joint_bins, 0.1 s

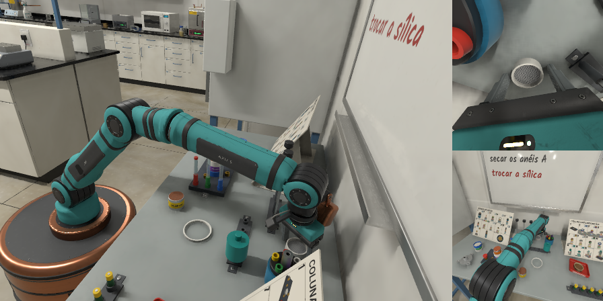R joints 19 39 58 8 80 -64, 993 -287 16, 11 10 -99, -70 72 0, 78. Camera 855 -831 588, -12 87 -49, 98 18 7

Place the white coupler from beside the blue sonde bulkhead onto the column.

128 128 128 128 128 128 129
